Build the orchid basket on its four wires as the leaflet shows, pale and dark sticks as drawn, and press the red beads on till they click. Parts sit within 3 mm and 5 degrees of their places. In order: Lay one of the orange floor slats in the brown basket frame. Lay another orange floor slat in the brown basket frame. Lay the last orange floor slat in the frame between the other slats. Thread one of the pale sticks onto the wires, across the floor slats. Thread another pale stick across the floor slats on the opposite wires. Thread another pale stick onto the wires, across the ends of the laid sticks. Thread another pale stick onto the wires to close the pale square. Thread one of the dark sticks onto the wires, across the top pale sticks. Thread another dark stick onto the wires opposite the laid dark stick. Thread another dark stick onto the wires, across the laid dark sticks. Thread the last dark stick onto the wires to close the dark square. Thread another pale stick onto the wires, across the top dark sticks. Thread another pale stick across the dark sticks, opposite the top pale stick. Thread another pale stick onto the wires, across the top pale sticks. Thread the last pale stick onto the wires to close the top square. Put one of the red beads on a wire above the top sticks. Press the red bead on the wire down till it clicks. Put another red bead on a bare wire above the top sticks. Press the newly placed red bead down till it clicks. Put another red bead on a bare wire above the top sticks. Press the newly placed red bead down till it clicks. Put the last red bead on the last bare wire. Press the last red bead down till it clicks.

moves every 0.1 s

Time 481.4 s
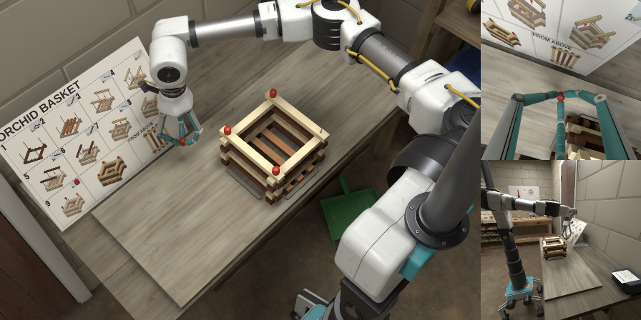C559 R461790442500600500582500557013t500487700i511506700m488506700e547709459

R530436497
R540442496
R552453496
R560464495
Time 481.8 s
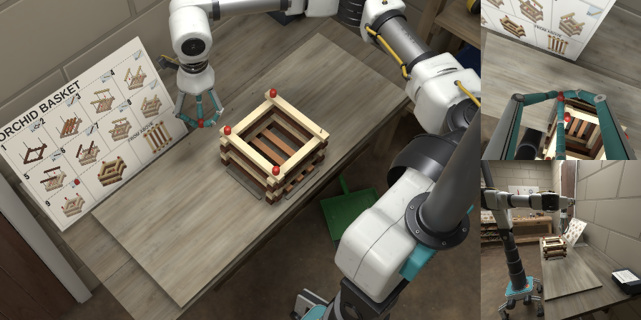C559 R476770442499600500582500558013t500487700i511506700m488506700e559699466

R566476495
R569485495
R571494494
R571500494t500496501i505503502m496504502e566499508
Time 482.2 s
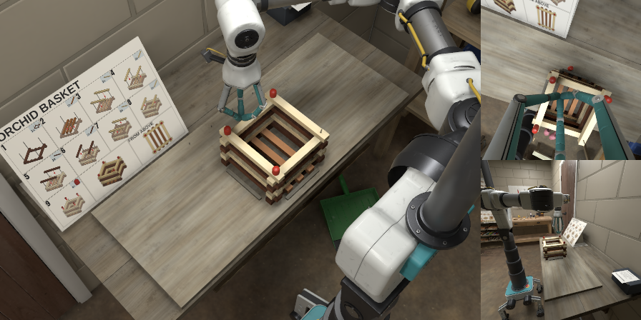C559 R501765440499600500582500558000t500493698i505502698m494502698e581696472

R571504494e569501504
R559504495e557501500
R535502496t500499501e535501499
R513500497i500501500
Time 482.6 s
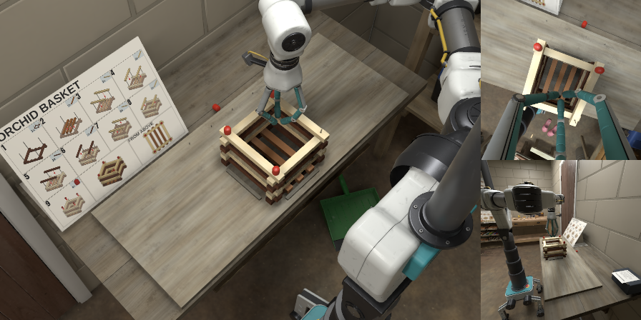C559 R520767440499600500582501558009t500489700i510505699m491505700e601696473

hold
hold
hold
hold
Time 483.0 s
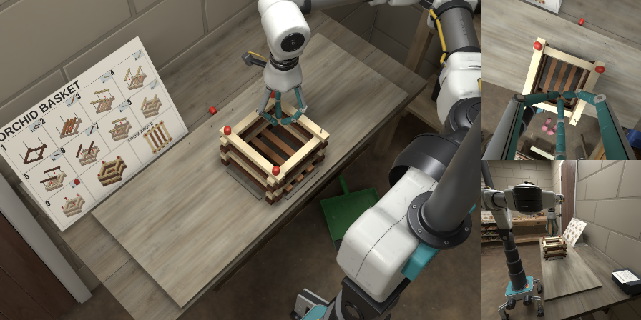C559 R520767439500600500582500558009t500489700i509505699m491505700e601696473

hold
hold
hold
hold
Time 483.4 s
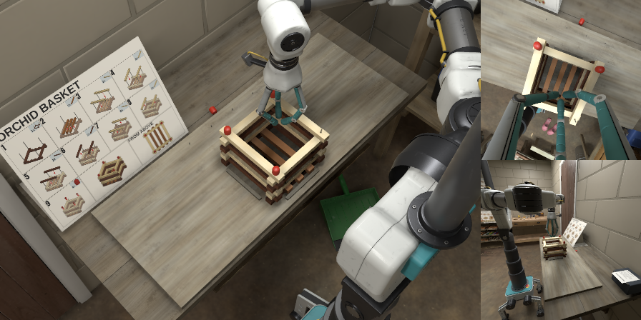C559 R520767439500600500582500558009t500489700i509505699m491505700e601696473

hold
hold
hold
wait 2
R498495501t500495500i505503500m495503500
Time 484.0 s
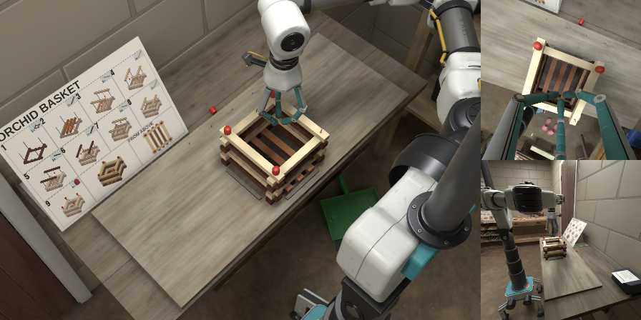C559 R520767439500600500582500558009t500489700i510506699m490505700e601696473

R494492504500502500500t500489500i509505500m491505500
R485495512500507500500
R477503521500514500500
R468513529500523499500
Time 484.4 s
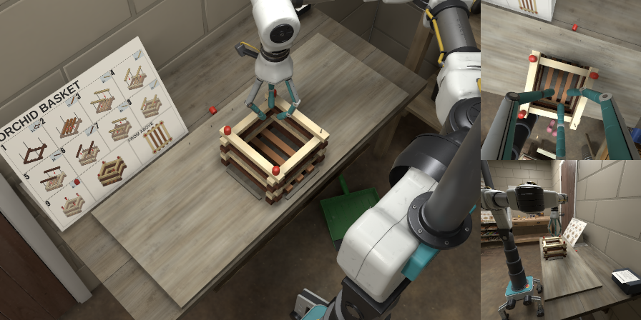C559 R514766445500600499588500548029t500478700i518510699m482510700e598696473

R463520534500531499500
R461524537501536499500
R460526539501538500500
R460527538501538500500
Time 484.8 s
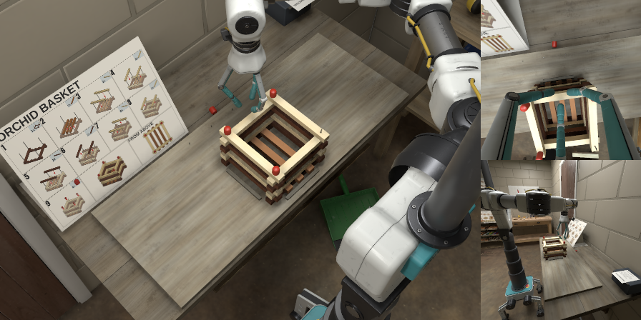C559 R500776459502600498600498505030t500478700i518510699m482510700e588700473

R460528539501538500500
R460530537501538499500
R461532536501538499500e462513491
R463535534502538500500
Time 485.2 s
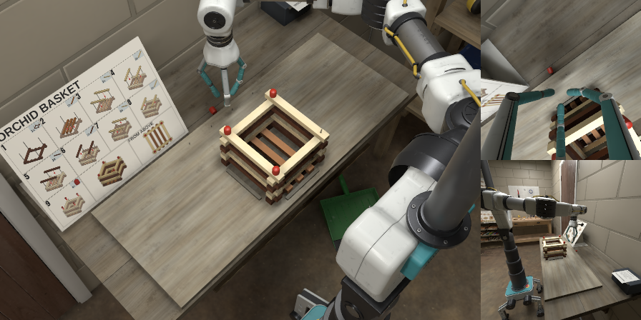C559 R485787473503600497591496459030t500478700i518510699m482510700e574705470

R467538532502536500500
R474540525502531500500
R481540518501523500500
R490532509501514500500
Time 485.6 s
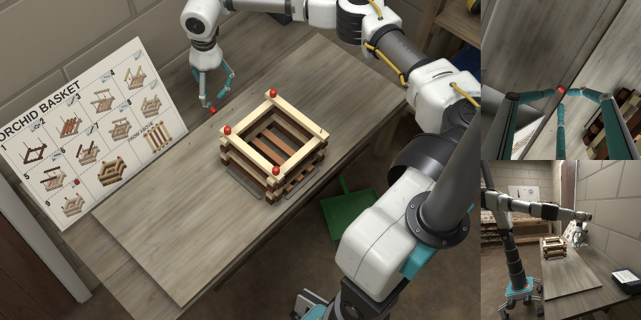C559 R476802482503600497570495429030t500478700i518510699m482510700e561712465

R496523503501506501500
R499512500
hold
hold
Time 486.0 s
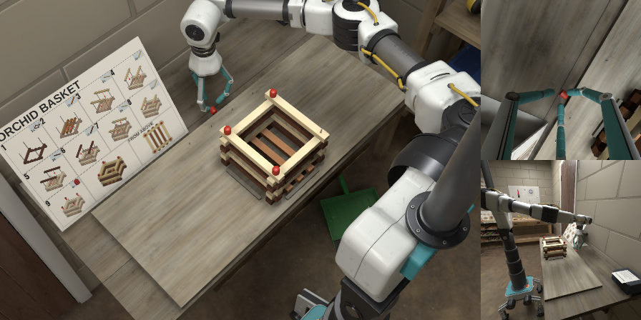C559 R476807483502600497568497427030t500478700i518510699m482510700e559715464

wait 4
R500498498
hold
hold
R501501498500501500500
R501505498501502500500
R501510497501503500500
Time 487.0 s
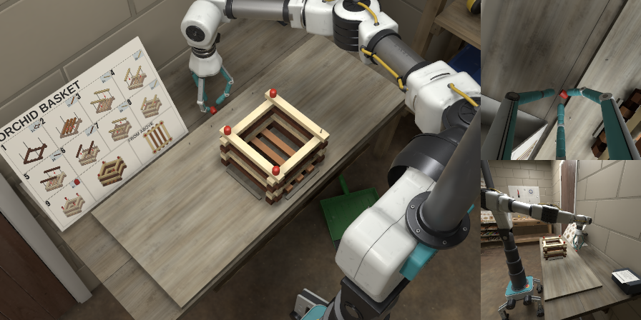C559 R476807482502600498568497426030t500478700i518510699m482510700e559716464

R501513497
R500513498
R500511498500501500500
hold
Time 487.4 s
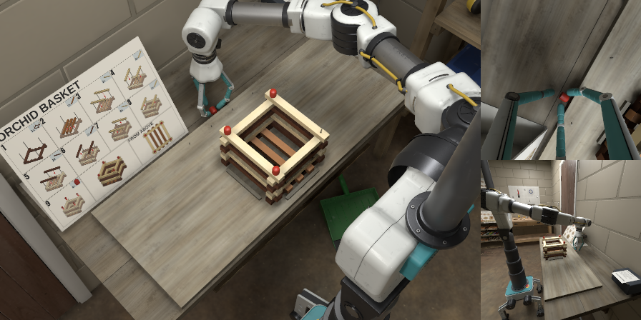C559 R476812482502600498566497425030t500478700i518510699m482510700e559718463

hold
R501499499
hold
hold
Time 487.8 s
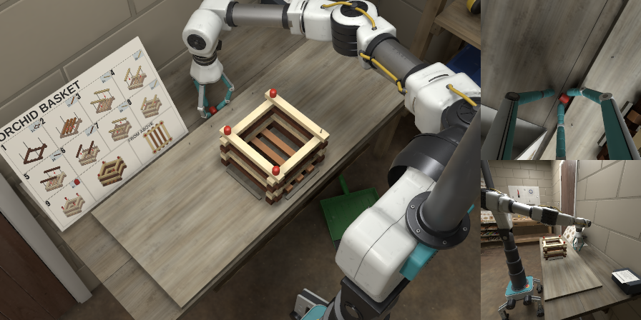C559 R476813482502600498566497425030t500478700i518510699m482510700e559718463

Ri493496500m507496500
hold
Ri493496500m507496500
Ri494497500m506497500
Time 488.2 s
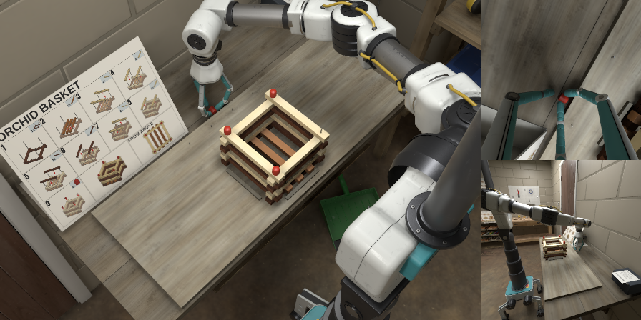C559 R476813482502600498566497425022t500478700i513507700m487507700e559718463

Ri492497500m509496499
Ri490497499m511496498
Ri487497497m513497496
Ri486498496m513498496
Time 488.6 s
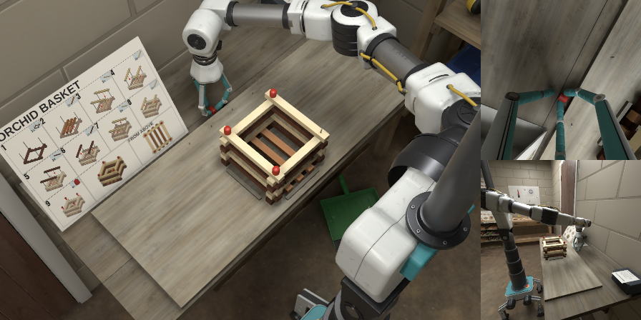C559 R476813482502600498566497425020t500478700i513506702m488505701e559718463

Ri486500496m513500496
hold
hold
R500492499
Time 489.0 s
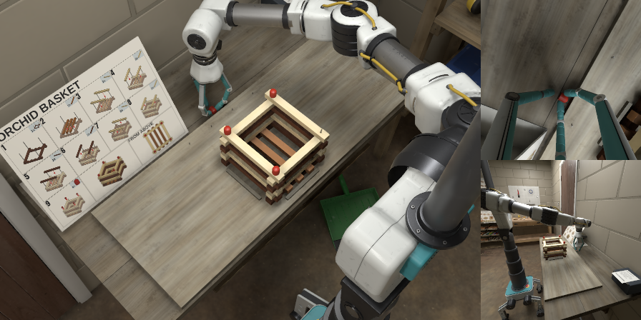C559 R476813482502600498566497425020t500478700i513506702m488506701e559718463

R501484499500499500500
R507477503500492500500
R514475506500484500500
R521478510500474500500
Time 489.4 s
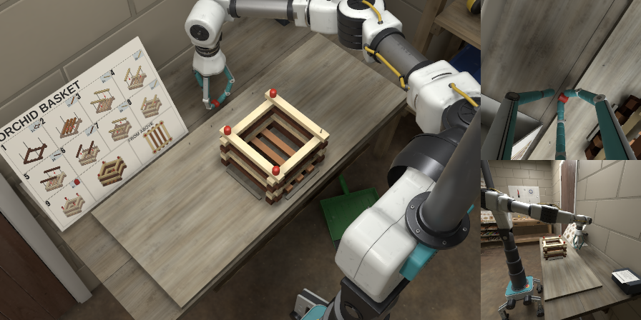C559 R479806484502600498575497433020t500478700i513507702m488506701e562715465

R524483513500466500500
R526489513500462500500
R526493513500460500500
R526495513500460500500
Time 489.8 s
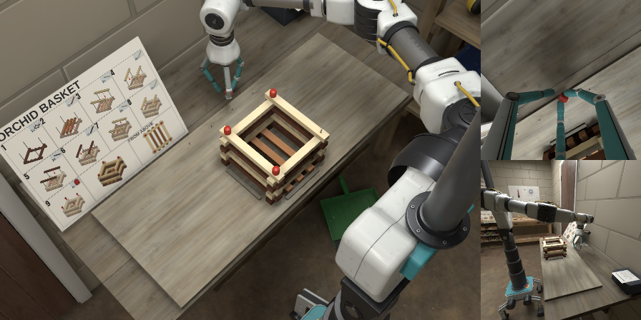C559 R488802489502600499597498475020t500478700i513507702m488506701e571712468

R526496514500460500500
R526497514500460499500
R526497514500459499500
R526498514500459500500
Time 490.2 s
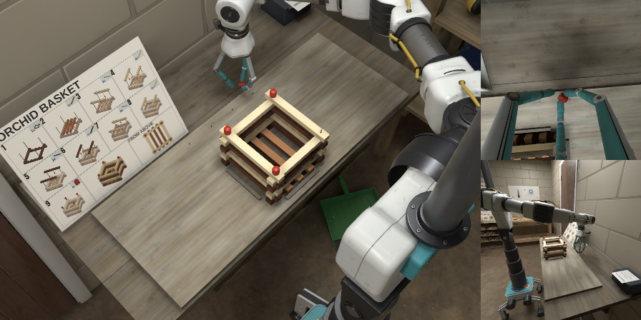C559 R497802495503600501597497525020t500478700i513507702m488506701e579711470

R527499514500460500500
R527499514500460500500
R526499514500460500500
R526499514500459500500
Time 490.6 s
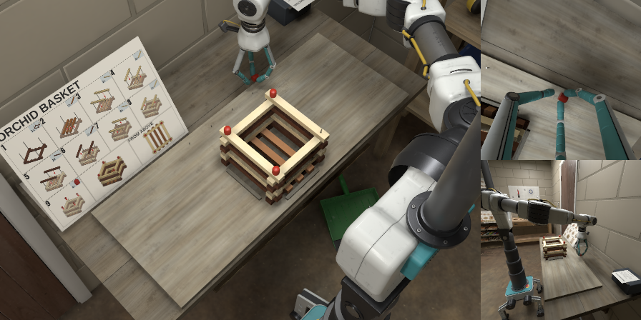C559 R507802501502600502573497568020t500478700i513507702m488506701e588710472

R526500514500460500500
R527500514500460500500
R526499514500460500500
R527499514501459500500
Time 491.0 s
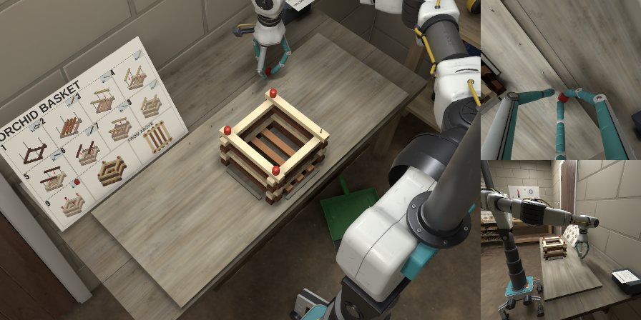C559 R516802507500600503531497595020t500478700i513507702m488506701e596709472

R526499514501459500500
R527500514500459500500e520496499
R526499514500460500500
R527499514500460500500
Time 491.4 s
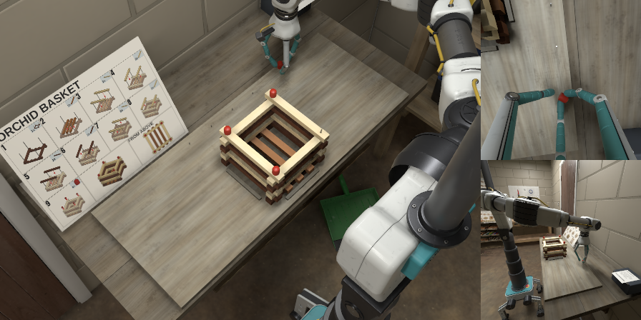C559 R526802513499600503481497598020t500478700i513507702m488506701e604708472

R526499514500462500500
R525501513500468499500
R522503512501476500500
R515507508501486500500
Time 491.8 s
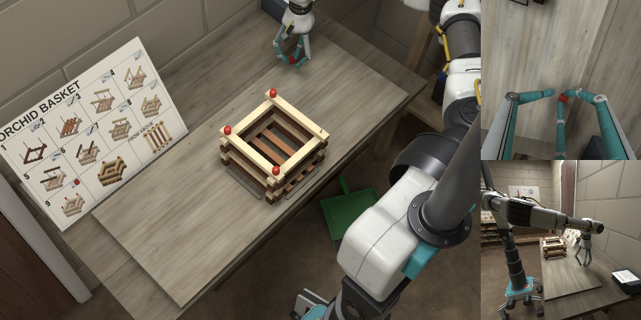C559 R535804518498600502446497584020t500478700i513507702m488506701e610708471

R508509503500493500500
R503510500
R500510499
R500506498
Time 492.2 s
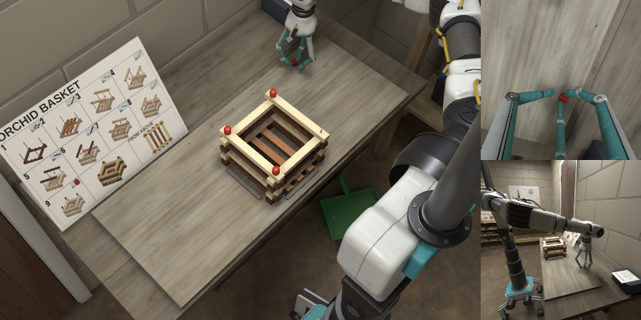C559 R536808519498600502443497582020t500478700i513507702m488506701e610709471

R500502498501500500500
hold
hold
R500499498i497499498m502499499
